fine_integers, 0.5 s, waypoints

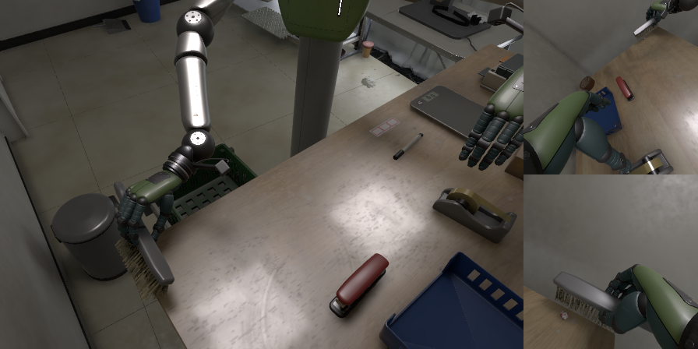R 872 -136 958, 69 0 -73, 68 -35 64, 30, tips 15 23 124, 20 68 126, 4 67 125, -12 66 122, -28 64 109. L 563 420 1130, 1 0 -100, -91 42 -1, 96, tips 15 12 123, 21 -105 125, 4 -107 126, -13 -106 122, -28 -105 102. Camera 1133 217 1551, -62 -24 -74, -36 93 0
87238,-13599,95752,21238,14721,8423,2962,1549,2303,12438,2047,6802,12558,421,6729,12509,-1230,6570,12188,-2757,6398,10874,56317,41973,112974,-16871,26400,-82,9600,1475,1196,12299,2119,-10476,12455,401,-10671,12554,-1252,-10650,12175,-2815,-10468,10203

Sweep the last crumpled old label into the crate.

81873,-11527,93973,21669,17483,8263,1465,1607,6440,10646,2043,4400,11757,491,5600,12096,-1252,5921,12030,-2706,6237,10903,56341,42013,112951,-16871,26399,-83,9600,1484,1270,12230,2120,-10598,12410,405,-10667,12559,-1245,-10683,12195,-2808,-10428,10247
